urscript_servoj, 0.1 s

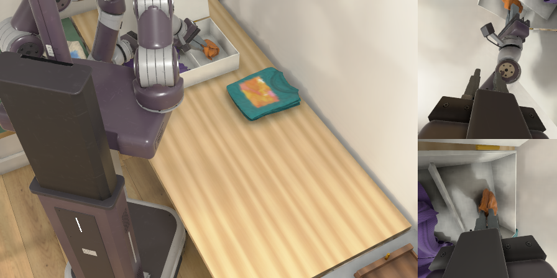R joints -18 52 48 52 -79 38 46, 570 -168 62, 43 -50 -75, 50 -56 66, 7. L joints -41 45 43 113 5 -112 -168, 396 -77 235, 80 -59 0, 58 79 -17, 32. Torso joints 776. Base. Camera -839 -555 1313, 61 16 -78, 25 -97 0
servoj([-0.3114, 0.9153, 0.8309, 0.9143, -1.3829, 0.6671, 0.8100]) # right
rq_move(236) # right
servoj([-0.7099, 0.7908, 0.7514, 1.9808, 0.0798, -1.9493, -2.9380]) # left
rq_move(167) # left
set_torso([0.776])
set_base([0.000, 0.000, 0.0000])

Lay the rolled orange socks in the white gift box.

servoj([-0.3011, 0.9062, 0.8139, 0.9396, -1.3378, 0.6267, 0.7681]) # right
rq_move(243) # right
set_base([0.000, 0.000, 0.0003])
